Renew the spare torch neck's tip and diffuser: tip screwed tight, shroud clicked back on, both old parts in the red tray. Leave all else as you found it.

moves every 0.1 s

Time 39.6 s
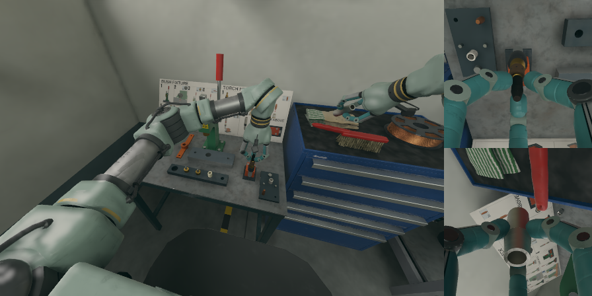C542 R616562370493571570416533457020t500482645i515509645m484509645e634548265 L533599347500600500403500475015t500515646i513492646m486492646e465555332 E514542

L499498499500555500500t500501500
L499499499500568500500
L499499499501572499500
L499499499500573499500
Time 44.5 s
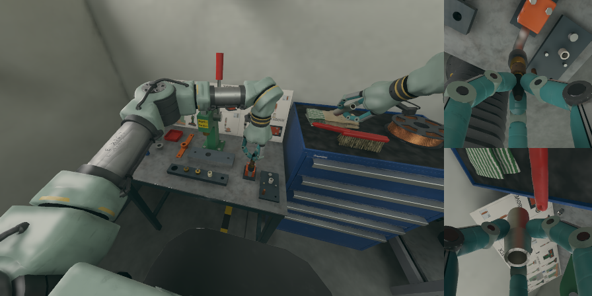C542 R616562370493571570416533457020t500482645i515509645m484510645e634548265 L533598347501600500570500571007t500512646i510495646m490494646e463539332 E514542

L499498498500428501500
Rt499519490m524486485 L498498498500427500500t500490495i487505493m511508493
L498498499500427500500
L498498499500427500500e504518501
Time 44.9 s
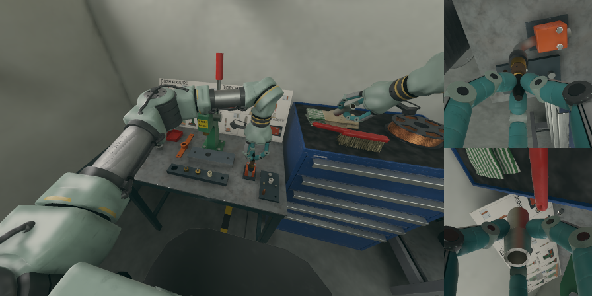C542 R616562370493571570416533457020t500482645i515509645m484510645e633548265 L533598347500600500481500598007t500512646i510495646m490494646e463543332 E514542

L498498499499427500500
L499498499499427500500
L499498499499427500500
L499498499500428501500
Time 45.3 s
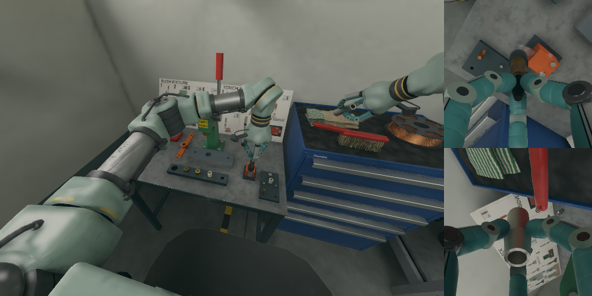C542 R616562370493571570416533457020t500482645i515509645m484510645e634548265 L533598347500600500413501549007t500511646i510495646m490494646e464549333 E514542

L498498499500428501500
L498498499500438500500
L498498498500460500500m511510493
hold
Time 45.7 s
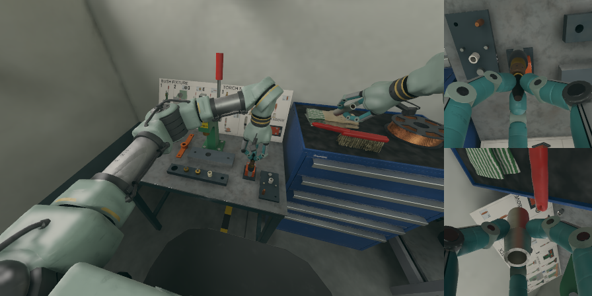C542 R616562370493571570416533457020t500482645i515509645m484510645e633548265 L533598347500600500402500478007t500511646i510494646m490494646e465553332 E514542

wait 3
Lt500495497i493503496m507505496
Lt500499500i499500500m501501500
Lt500501500i501499500m499499500
Lt500503500i502499500m498499500
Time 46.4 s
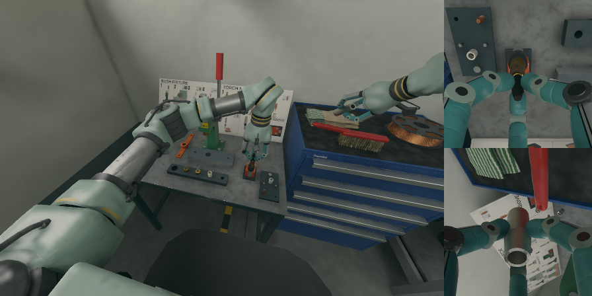C542 R616562370493571570416533457020t500482645i515509645m484510645e633548265 L533598346500600500403500474010t500512646i511493647m488493647e465553332 E514542

Lt500503499i503499499m497499499
hold
Lt500501500
hold
L499499500500511500500t500501501i501499501
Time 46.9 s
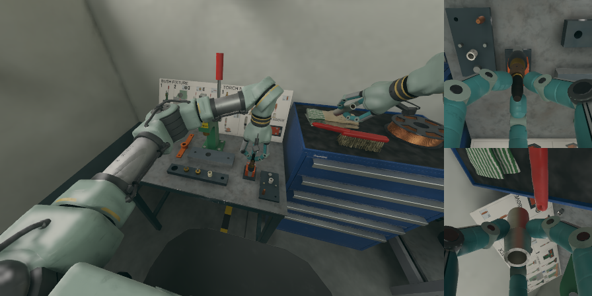C542 R616562370493571570416533457020t500482645i515509645m484510645e634548265 L533598347500600500403500474015t500515646i513492646m486492646e465553332 E514542

L499499499500533499500t500502501
L499498499500555499500
L498498499501568499500
L498498499501572499500e499487500
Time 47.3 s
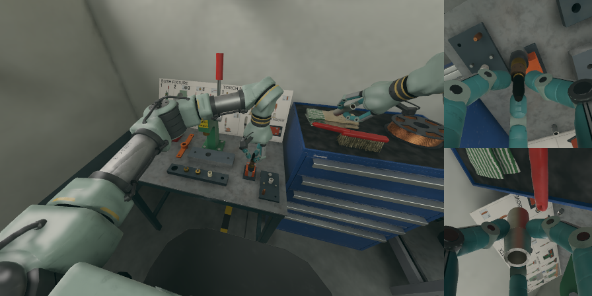C542 R616562370493571570416533457020t500482645i515509645m484510645e634548265 L533598347500600500403500526017t500517647i514492647m486492646e464550333 E514542

L499498499501572499500
L499499499500572500500
L499499499501572500500
L499499499501573500500
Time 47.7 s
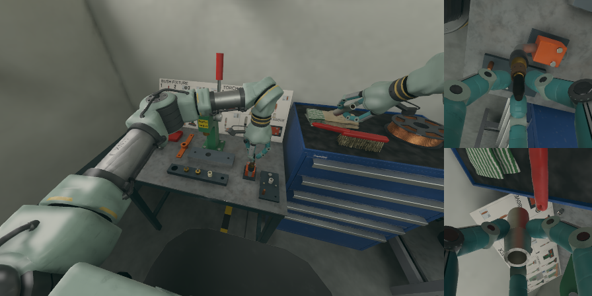C542 R616562370493571570416533457020t500482645i515509645m484510645e634548265 L533598347500600500456500590017t500517647i514492647m486492646e464545332 E514542

L499498499500573499500
L498498499500573499500
L498498499500572499500e502492499
L498499499501572499500
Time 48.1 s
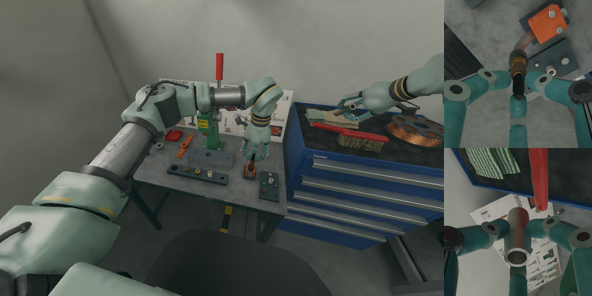C542 R616562370493571570416533457020t500482645i515509645m484510645e634548265 L533598347500600500540500592017t500517647i514491647m486492646e463540332 E514542

L499499499501572500500
L499499499501573500500
L499498499501573500500
L499498499500573499500
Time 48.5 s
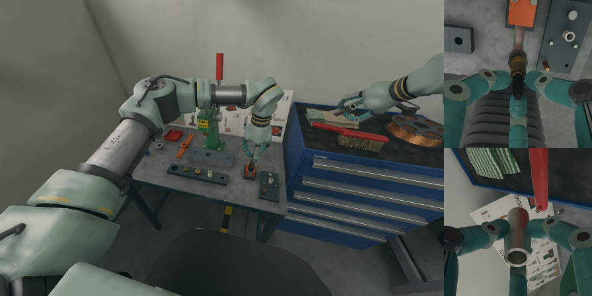C542 R616562370493571570416533457020t500482645i515509645m484510645e634548265 L533598347500600500596500529017t500517647i514491647m486492646e464536331 E514542

L499498499500573499500
L498499499500573499500
L498499499500572500500
L498499499501572500500
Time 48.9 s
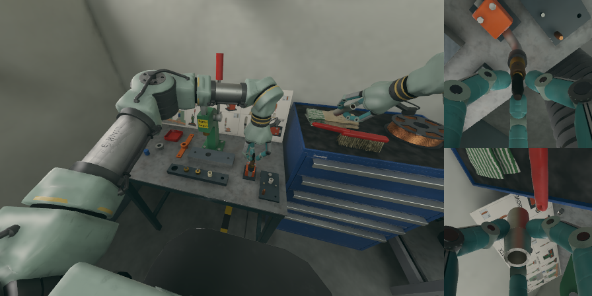C542 R616562370493571570416533457020t500482645i515509645m484510645e634548265 L533598347500600500584500446017t500517647i514491647m486492646e464532331 E514542

L499498499501572499500
L499498498500573499500e503498499
Rt499519489i476487483m524487485 L498498499500573499500
L498499499500573500500
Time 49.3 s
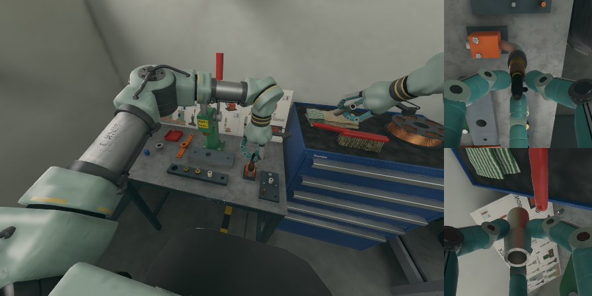C542 R616562370493571570416533457020t500482645i515509645m484510645e633548265 L533598347500600500514500401017t500517647i514491647m486492646e464530330 E514542

L498499499501573500500
L499499499501562500500t500495500i496503500m503502501
L499499499500539500500
L499498499t500495500i495503500m504502500
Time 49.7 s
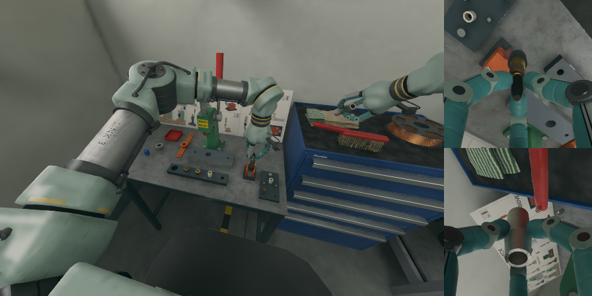C542 R616561370493571570416533457020t500483645i515509645m484510646e633548265 L533598347500600500444500417012t500513647i512493647m487493647e465528330 E514542

L499498499500505500500t500495500i495503500m505503500
Lt500500499i499500500m505503500
Lt500496498i494503497m506503497
Lt500492495i489506493m510505493
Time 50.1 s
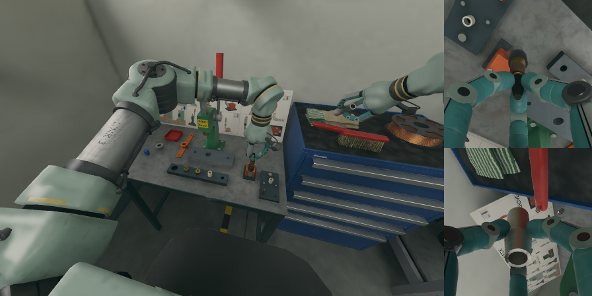C542 R616562370493571570416533457020t500483645i515509645m484510646e634548265 L533598347500600500440500420009t500513647i511494648m489494648e465528329 E514542

Lm510505493
L498499498500489500500
L498498499500466500500i490506494
L498498499500445500500t500493497
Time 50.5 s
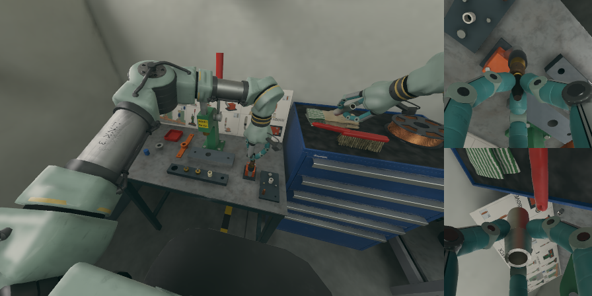C542 R616562370493571570416533457020t500483645i515509645m484510646e633548265 L533598347500600500451500413007t500511646i510494647m490494647e465528329 E514542

L499498499500432500500
L499498499500428500500t500492497i488507493m510506494
L498498499500427500500t500491496i487508492m512507493e501512503
L498498499500427500500t500490495i486508491m513508492
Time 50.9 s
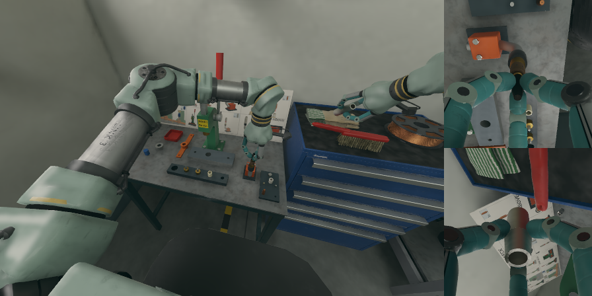C542 R616562370493571570416533457020t500483645i515509645m484510646e634548265 L533598347500600500531500405007t500511646i510494647m490494647e465530330 E514542

L498498499500427500500
L498498499500427500500
L498498498500427500500
L498498498500427500500
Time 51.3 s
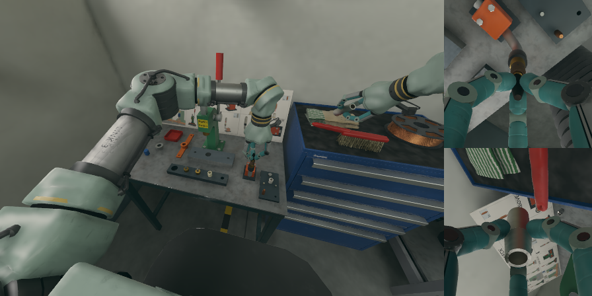C542 R616562370493571570416533457020t500483645i515509645m484510646e633548265 L533598347500600500592500462007t500511646i510495647m490494646e464533331 E514542

L498498498500428500500
L498498498499428500500
L498498498499427500500
L498498498499427500500e503513502
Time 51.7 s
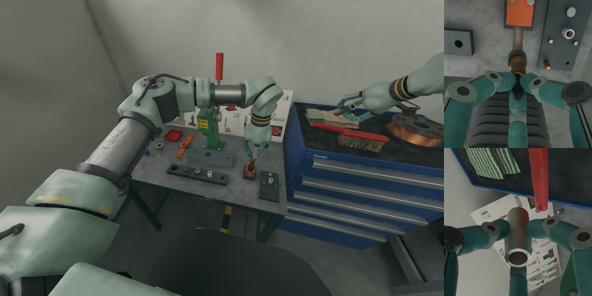C542 R616562370493571570416533457020t500483645i515509645m484510646e633548265 L533598347501600500589500545007t500511647i510495647m490494646e463536331 E514542

L498498498500427501500
L498498498500427501500
L499498498500427501500
L499498498500427500500e502516501
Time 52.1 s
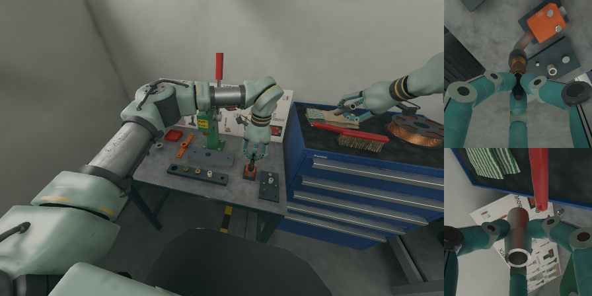C542 R616562370493571570416533457020t500483645i515509645m484510646e633548265 L533598347500600500534500594007t500511647i510495646m490495646e463540332 E514542

L498498498499428500500
L498498498499428500500
L498498498499427500500i486507492m512508492
L499498498500427501500
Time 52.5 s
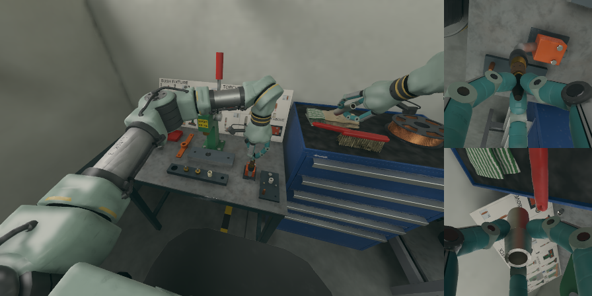C542 R616561370493571570416533457020t500483645i515509645m484510646e633548265 L533597347500600500442500581007t500511646i510495646m490494646e463545332 E514542

Re498502503 L499498498500427500500e505518500
L499498499500428500500
L498498499499427500500
L498498499499438500500
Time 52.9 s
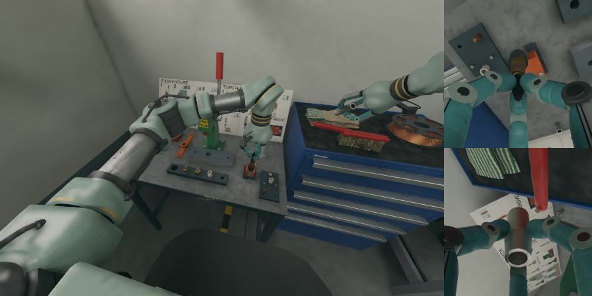C542 R616561370493571570416533457020t500483645i515509645m484510646e633548265 L533597347500600500400500508007t500511646i510495646m490494646e465550332 E514542

L498498499500461500500
L498498499500483500500
Lt500491495i488506493m510508493
Rt499518490m525487485 L498498499500499500500t500493497i491505495m508507495
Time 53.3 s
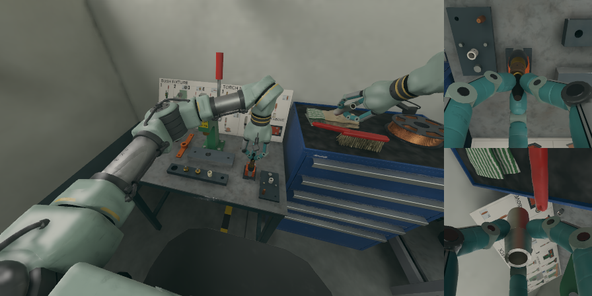C542 R616561370493571570416533457020t500483645i515509645m484510646e633548265 L533597347500600500403500474007t500511646i510494647m490494646e465552332 E514542

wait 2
Lt500496498i495503497m505504497
Lt500499500i499500500m501500500
Lt500501500i501499500m499499500
Lt500503500i502499500m498499500
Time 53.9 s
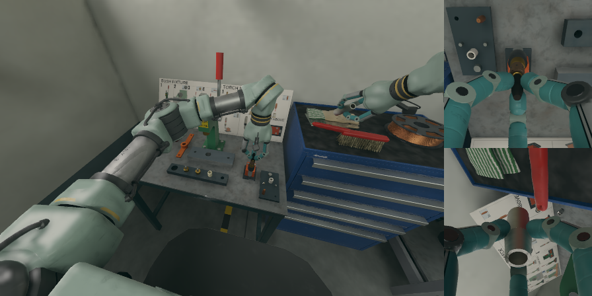C542 R616561370493571570416533457020t500483645i515509645m484510646e633548265 L533597347500600500403500474010t500512647i511493647m488493647e465552333 E514542

L499499499t500504499i503499499m497499499
hold
Lt500502500i502499500
hold
L499499498500511500500t500501500
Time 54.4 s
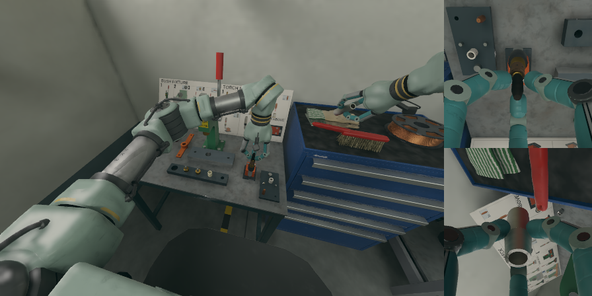C542 R616561370493571570416533457020t500483645i515509645m484510646e633548265 L533597347500600500403500474016t500516646i514492647m486492646e465552333 E514542

L499499498500533500500t500501500
L499498499500555500500
L498498499501568499500
L498498500501572499500
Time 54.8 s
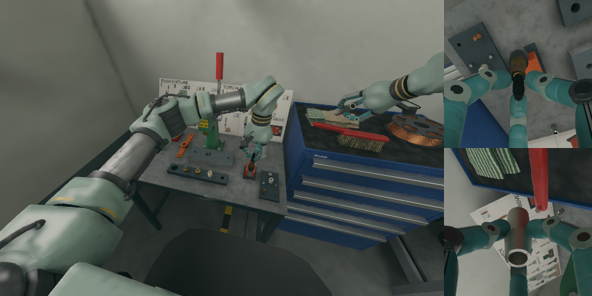C542 R616561370493571570416533457020t500483645i515509645m484510646e633548265 L533597347500600500403500525017t500517646i514492647m486492646e465548333 E514542

L498499499500572499500e501490500
L499499499500572500500
L499499499500572500500
L499499498501573499500
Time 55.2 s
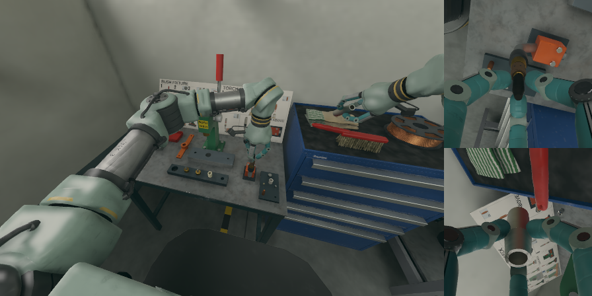C542 R616563370493571570416533457020t500483645i515509645m484510646e634549265 L533599347500600500456500590017t500517646i514492647m486492646e464545332 E514542

L499498499501573499500
L498498499500573499500
L498498499500572500500
L498499499500572500500
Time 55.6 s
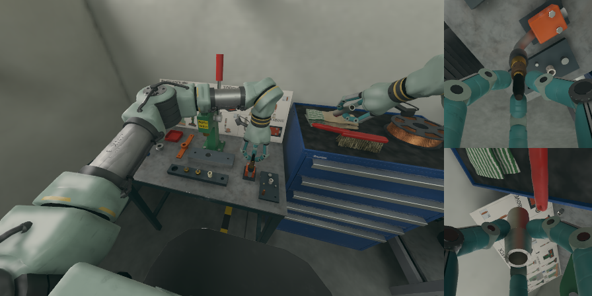C542 R616563370493571570416533457020t500483645i515509645m484510646e634549265 L533599347500600500530500595017t500517646i514492647m486492646e464540332 E514542

L499498499501572499500
L499499499501573499500e502493498
L499498499500573499500
L498499499500573500500
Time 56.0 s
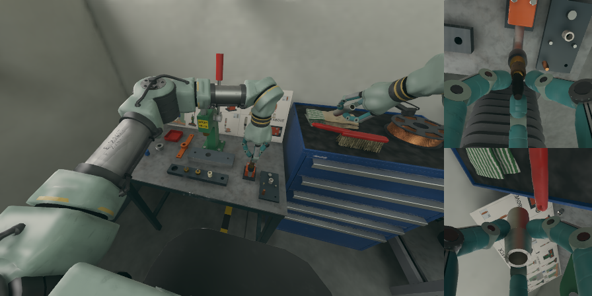C542 R616562370493571570416533457020t500483645i515509645m484510646e633548265 L533598347500600500592500540017t500517646i514492647m486492646e464536331 E514542

L498497499500572499500
L498498499501572499500
L498499498501573499500
L499499499501573500500
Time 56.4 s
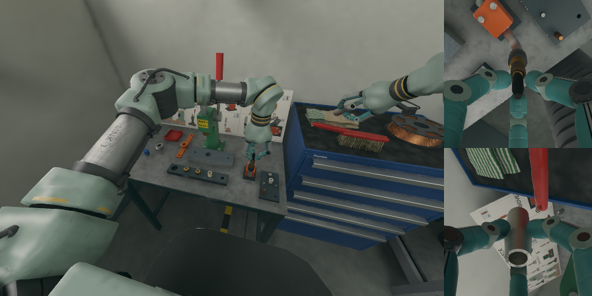C542 R616562370493571570416533457020t500483645i515509645m484510646e633548265 L533597347500600500585500447017t500517646i514492647m486492646e464532331 E514542

L499499499500573500500
L499498499500572500500
L499498499500572499500
L499499499500573499500
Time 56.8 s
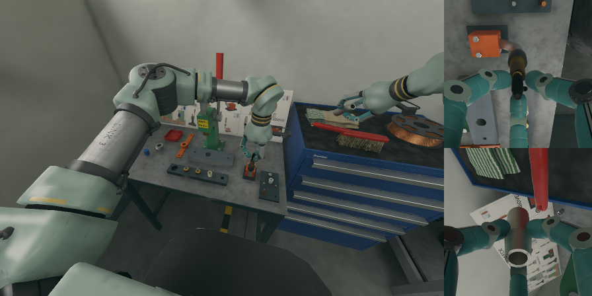C542 R616562370493571570416533457020t500483645i515509645m484510646e633548265 L533597347500600500515500401017t500517646i514492647m486492646e465529330 E514542

Rt499518490m525486483 L498499499500573499500
L498499499501562500500t500496500i495503500m504502500
L499498499501539500500
L499499498t500495500
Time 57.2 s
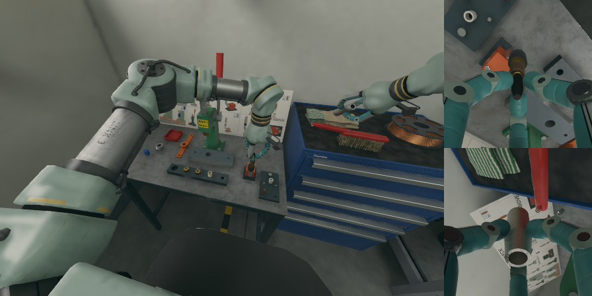C542 R616562370493571570416533457020t500483645i515509645m484510645e633548265 L533597347500600500444500417012t500514646i512493647m488493646e465527329 E514542

L499499499500505500500t500495500i499500499m504502500
Lt500498500i500500499m500499500
Lt500497498i493504496m506503497
Lt500494496i488508494m510505494
Lm510506494
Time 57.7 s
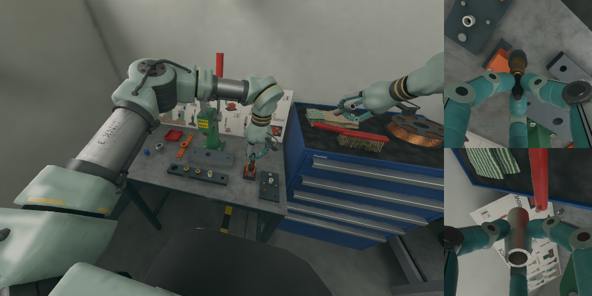C542 R616562370493571570416533457020t500483645i515509645m484510645e634548265 L533598347500600500441500420008t500512646i510494646m489494646e465527329 E514542

L498499499500489500500i489506495e501507502
L498498499500466500500
L498498498500445500500t500493497m510504495
L498498498500432500500
